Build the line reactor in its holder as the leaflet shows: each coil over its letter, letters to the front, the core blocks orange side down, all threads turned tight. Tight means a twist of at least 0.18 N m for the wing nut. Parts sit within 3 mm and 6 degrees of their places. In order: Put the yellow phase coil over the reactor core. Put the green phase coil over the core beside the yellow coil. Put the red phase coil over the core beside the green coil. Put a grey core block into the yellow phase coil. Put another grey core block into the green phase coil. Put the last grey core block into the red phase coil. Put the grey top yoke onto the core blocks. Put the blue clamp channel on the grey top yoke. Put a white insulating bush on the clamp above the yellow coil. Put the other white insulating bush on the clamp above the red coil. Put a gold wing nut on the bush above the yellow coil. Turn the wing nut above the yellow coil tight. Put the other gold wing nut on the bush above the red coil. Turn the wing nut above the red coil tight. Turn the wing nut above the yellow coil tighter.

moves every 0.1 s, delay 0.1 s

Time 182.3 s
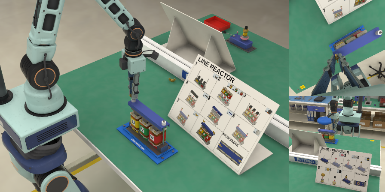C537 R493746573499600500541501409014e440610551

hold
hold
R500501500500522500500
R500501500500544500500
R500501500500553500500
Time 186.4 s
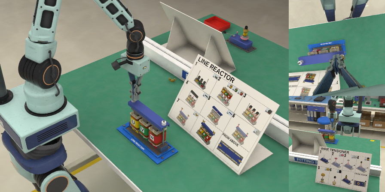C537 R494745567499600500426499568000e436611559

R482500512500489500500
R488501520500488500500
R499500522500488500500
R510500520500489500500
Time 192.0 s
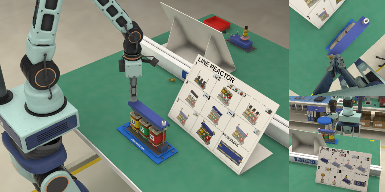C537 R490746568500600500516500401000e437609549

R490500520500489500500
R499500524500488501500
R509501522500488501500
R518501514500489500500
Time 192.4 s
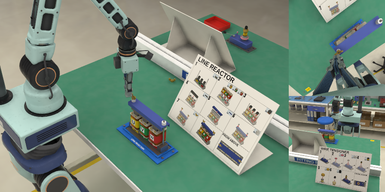C537 R489746575500600500532500405000e436610551

R523500508500490499500
R515500503500493500500
R505500500
hold
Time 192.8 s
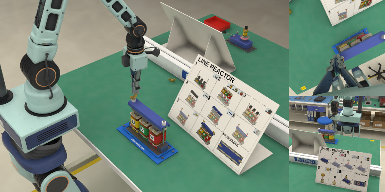C537 R495747578500600500543500410000e442612554

hold
R501485499500500499534
R503471503500501499500
R510472520500503500500
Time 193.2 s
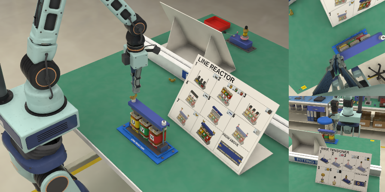C537 R496742578501600500543500410005e440611553

R520485538500506501500
R526505549500509501500
R528520553500512500500
R528527553500514500500
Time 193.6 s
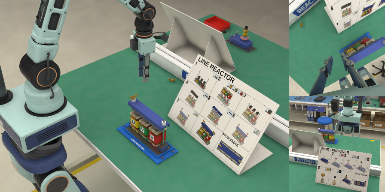C537 R506740598500600500530500405034e448616562

R528528553501515499500
R528528552501515499500
R528528553501516499500
R528529553501516499500
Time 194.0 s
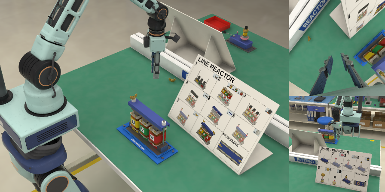C537 R519752621499600499508499400034e461631580

R528529553501515499500
R528529552501514499500
R528528551501512498500
R526528548501510498500
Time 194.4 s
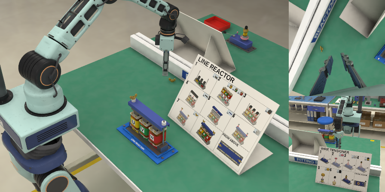C537 R529762641499600499489499401034e468647592

R522527541501507499500
R515526528
R509522515
R504513506
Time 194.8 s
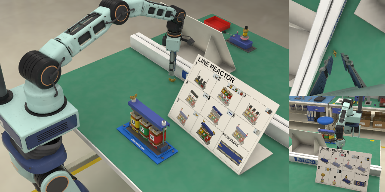C537 R538774657499600499481499402034e476676602

hold
hold
hold
hold
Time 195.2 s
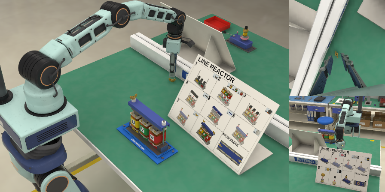C537 R538775657500600500481500402034e476677602

hold
hold
R501513501
R501525501
R500527500
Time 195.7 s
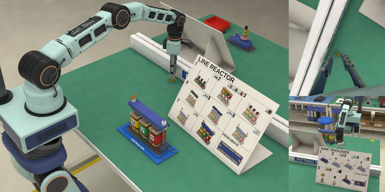C537 R538781657500600500481500402034e476681603

R500519500
R500510500
hold
hold
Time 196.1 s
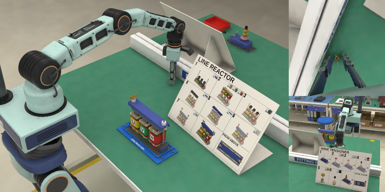C537 R538786657500600500481500402034e477685603

R500500500500500500466
hold
hold
hold
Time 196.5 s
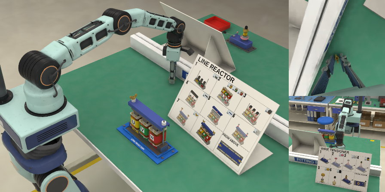C537 R538786657500600500481500402016e477685603

hold
hold
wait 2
R499488498
R497476493
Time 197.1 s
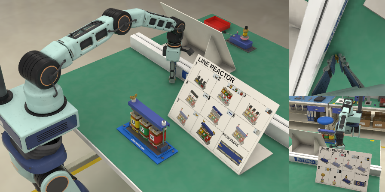C537 R538786657500600500481500402014e477685603

R491470479500499500500
R484471463500498500500
R479473452500497500500
R477476446499496501500
